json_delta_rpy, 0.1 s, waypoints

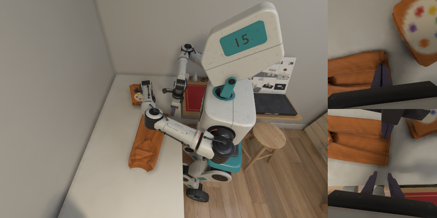R 316 -103 847, 10 1 -99, 8 -100 0, 39. L 476 -80 802, -7 3 -100, 8 -100 -3, 2. Base. Camera 197 559 1675, 17 -62 -77, -96 -29 1

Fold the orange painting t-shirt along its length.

{"right": {"position": {"x": -0.1, "y": 0.1, "z": 0.0}}, "left": {"position": {"x": 0.0, "y": 0.0, "z": 8.0}, "rotation": {"roll": -1.3, "pitch": 1.4, "yaw": 0.0}, "grip": 0.00}}
